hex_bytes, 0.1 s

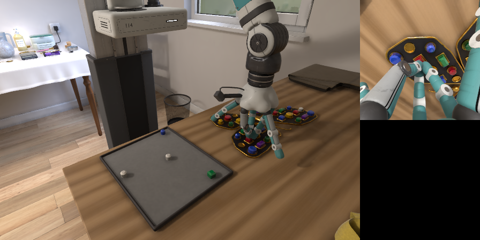R 193 349 502, 0 100 0, 80 0 60, 0, tips 0 -4 146, 111 -36 131, 7 5 150, -6 5 150, -109 -36 133. Camera 385, -1 52 86, 100 2 0

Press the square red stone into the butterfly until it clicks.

8057F1834800800801FFF8007D98297EB80881182081F82B7E5829823826808817
